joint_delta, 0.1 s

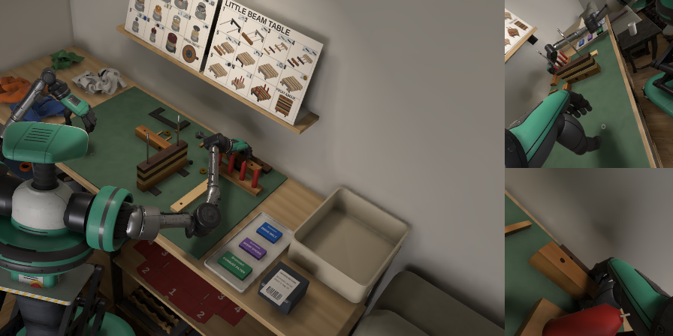R joints 70 59 -39 83 29 -72 38, 678 -504 856, 11 -28 -95, 87 -44 23, 33, tips 15 24 124, 21 72 125, 4 73 125, -12 73 122, -27 73 110. L joints 83 25 -30 92 91 -109 -37, 523 90 969, 0 0 -100, 9 100 0, 52, tips 15 -13 124, 21 -80 126, 4 -80 125, -12 -81 122, -28 -83 110. Torso joints 125. Base. Camera -882 -639 2232, 74 3 -67, 17 -98 14

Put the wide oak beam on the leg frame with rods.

R505501502501501495497485t504538485i500477493m501487497r501493498l499496500 L500500500501500500500500t500501500i500500500r500500500l500500500 B500500500
